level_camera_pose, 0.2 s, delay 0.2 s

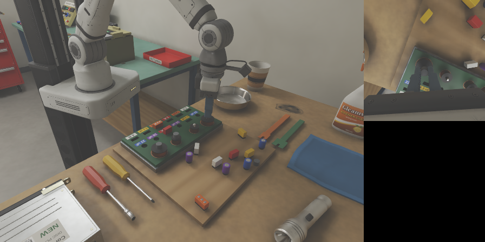R 90 367 606, 0 100 0, -23 0 -97, 15. Camera 443, 1 55 83, 100 -2 0
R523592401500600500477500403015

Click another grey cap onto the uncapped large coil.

R522595402500600500477500403000
